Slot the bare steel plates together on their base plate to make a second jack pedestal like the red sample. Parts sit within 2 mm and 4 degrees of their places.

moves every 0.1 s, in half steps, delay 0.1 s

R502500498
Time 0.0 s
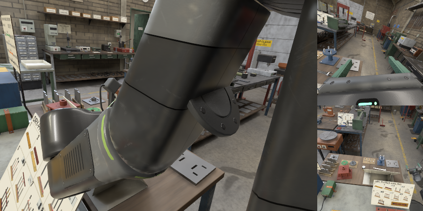C520 R509550355577517562563461433110e514482270

B501499501
B503497504
R504498500 B507494507
B511491511
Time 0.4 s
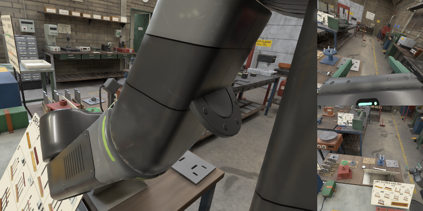C520 R509550354576517562564461433110e514482270

B514488514
B518486518
B521483522
B524480525
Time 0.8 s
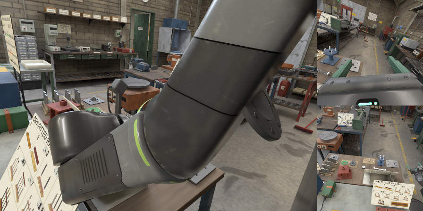C520 R512550354573517566567461436110e521482270

B528477528
B531475532
B534473535
B537471538
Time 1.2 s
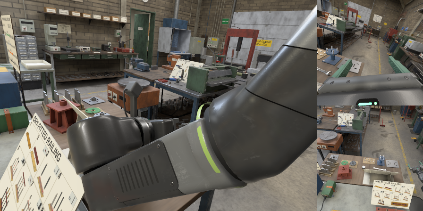C520 R519550355567517572572461442110e533482272

B540469541
B543467543
B545464546
B548463548
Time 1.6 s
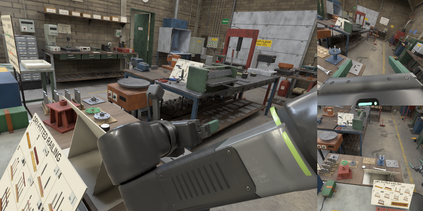C520 R527550356558517580579461452110e551482276

R504500500 B550461550
B552460552
B553459555
B555458556
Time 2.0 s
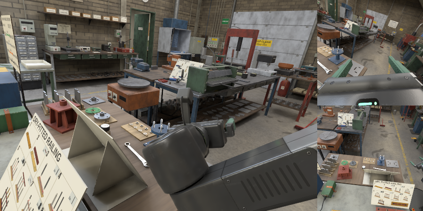C520 R537550359545517588585461464110e572482283

B557456557
B558455558
B559455560
B560455560
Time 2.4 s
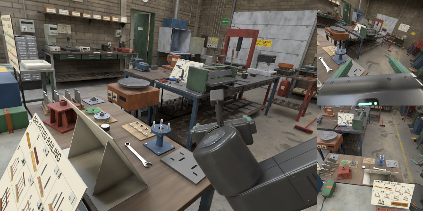C520 R547550364529517594590461479110e595482295

B561454561
B561454561
B561454561
B561454561
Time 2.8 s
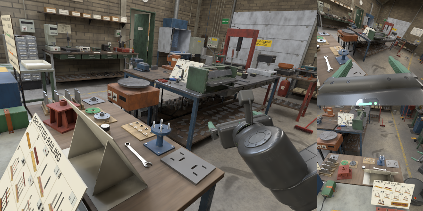C520 R557550372511517598592461496110e616482313

B560454561
B559455560
B559455559
B558456558
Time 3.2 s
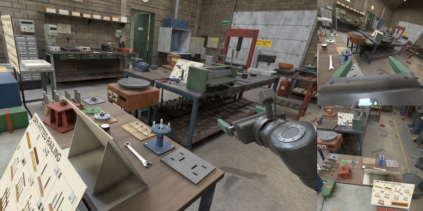C520 R565550381493517598591461513110e634482333

B556457557
B555458555
B553459553
B551460552
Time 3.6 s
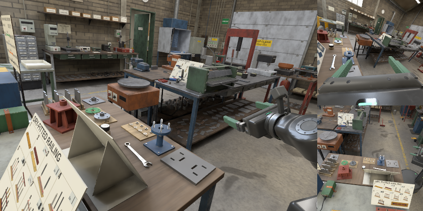C520 R571550390477517596588461528110e648482356

B549461550
B547463548
B545465545
B542467543
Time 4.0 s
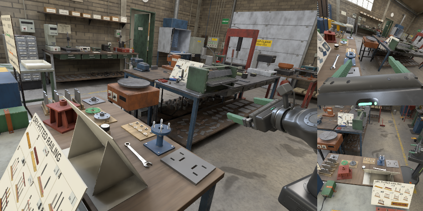C520 R575550400463517591583461541110e656482377

B539469540
B536472537
B534474534
B530476531
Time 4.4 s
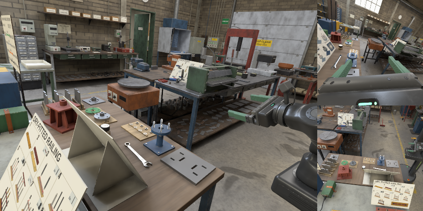C520 R577550407453517586577461550110e660482395

B527478527
B523481524
B520483521
B517486517
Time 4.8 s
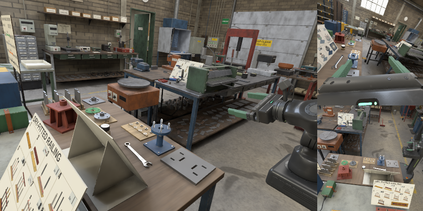C520 R578550413446517582573461556110e662482408

B513489514
B510492510
B506495506
B503498503
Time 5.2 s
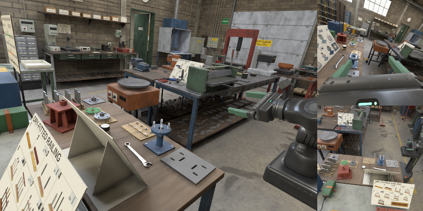C520 R578550415443517580571461559110e662482414

B502498503
B505496506
B509492511
B513489516
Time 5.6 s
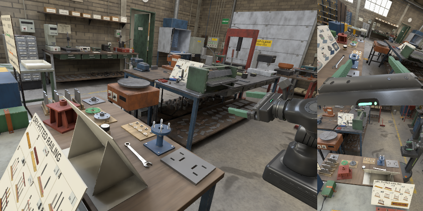C520 R578550415442517579570461560110e662482416

B516485521
B520482526
B524479531
B528476535
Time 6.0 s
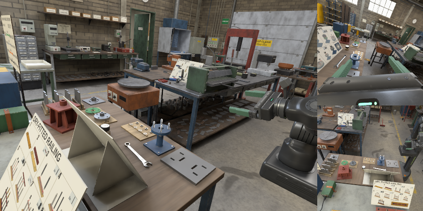C520 R579550418436517575566461565110e663482423

B532473539
B535471543
B538469547
B541466551
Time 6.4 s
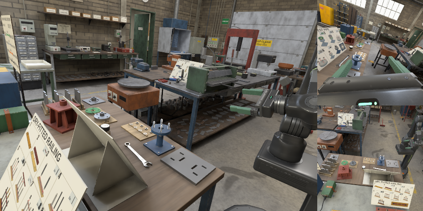C520 R580550423428517567558461572110e663482437

B545464554
B547462557
B549460560
B551458563
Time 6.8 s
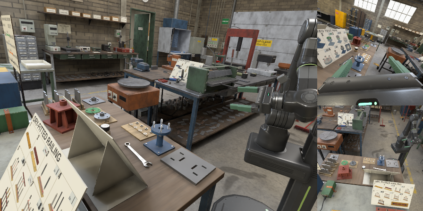C520 R580550429418517554545461581110e659482457

B554457565
B556456567
B557455569
B558454571
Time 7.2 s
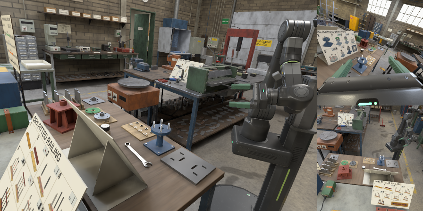C520 R578550437409517537528461588110e651482479

B558454571
B559453572
B560453572
B560453572
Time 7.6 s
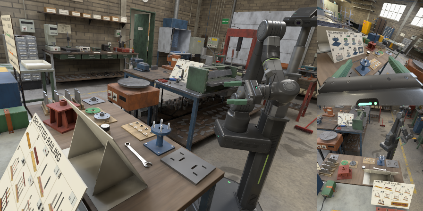C520 R575550445403517517509461592110e637482501

B559454572
B558454571
B557454570
B556455568
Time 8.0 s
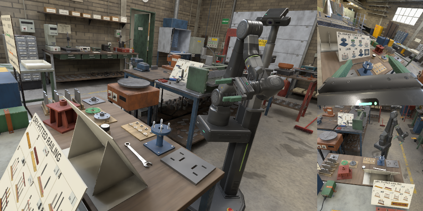C520 R570550452402517496489461592110e619482520

B555456567
B553458565
B551459562
B549461559
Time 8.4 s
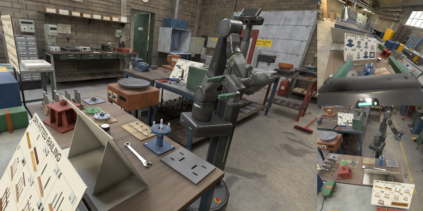C520 R564550457404517476471461588110e598482534

B546462556
B543464554
B540467550
B538469546
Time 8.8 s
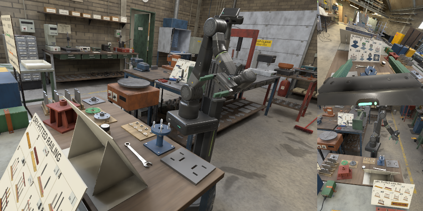C520 R559550461410517461457461582110e579482543

B534471542
B531474538
B527477534
B523480529
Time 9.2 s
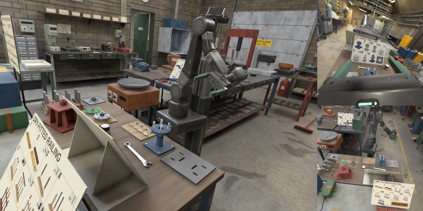C520 R554550463415517450447461576110e563482547

B519483525
B516487520
B512490515
B508493510
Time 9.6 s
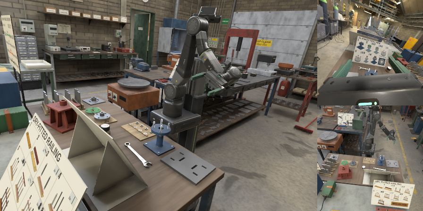C520 R552550464419517444442461572110e554482548

hold
hold
hold
hold
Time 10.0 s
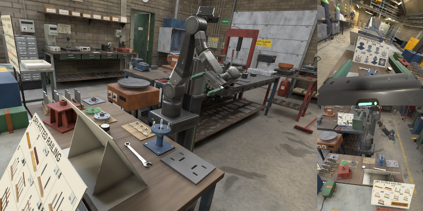C520 R551550464420517443441461571110e552482548

hold
B502500500
B511500500
B526499500
B539499500
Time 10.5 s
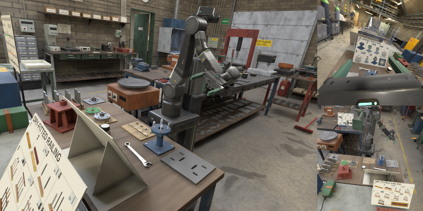C520 R551550463420517443441461571110e551482547

B543499500
B537499500
B523499500
hold
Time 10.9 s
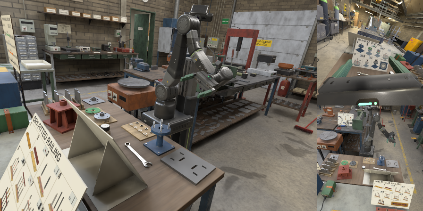C520 R537551452420518443441461571110e538482537

hold
hold
hold
hold
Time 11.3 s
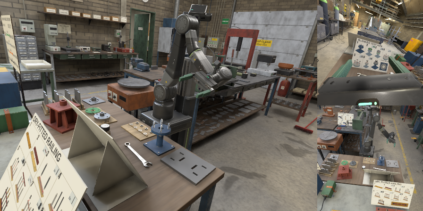C520 R536550452420517443441461571110e536482536

hold
hold
R486500506500502498460
R472502511500506496460
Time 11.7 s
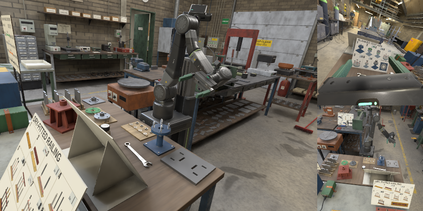C520 R536550451420518443441461571110e536482536

R448504519498512494460
R428506525498518490500
R409508534496522488460
R399512540496526486460
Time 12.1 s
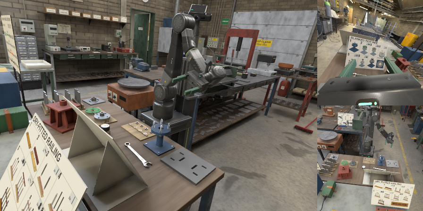C520 R523552456415522451447465577074e532481538

R397512542496528486460
R397512544496528486500
R397512546496526486500
R397512546496528486500
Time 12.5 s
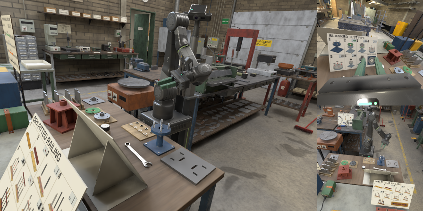C520 R502554465410530468460473587026e524479544

R399512546496528486500
R401512548494528486500
R401512550494528488500
R401514550494528488500
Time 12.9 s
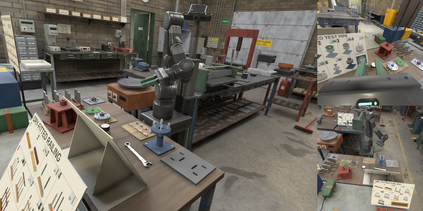C520 R480557475409539486476480595026e518478551

R403514550494528488500
R405512552494528488500
R405514554492528488500
R405514554492528490500
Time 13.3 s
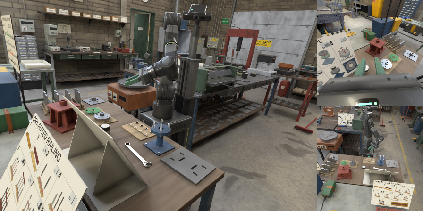C520 R459560486412547503495485599026e517478556

R407512554492528490500
R407514554494528490500
R407514554494528492500
R407514554492528494500
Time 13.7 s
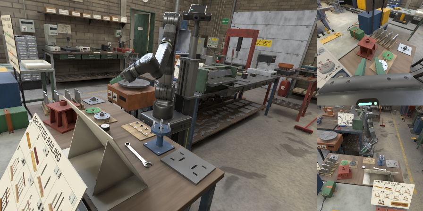C520 R439563498418554518515490598026e517478554

R409514556492528494500
R409514556494526494500
R409514556494526494500
R409514556494526496500
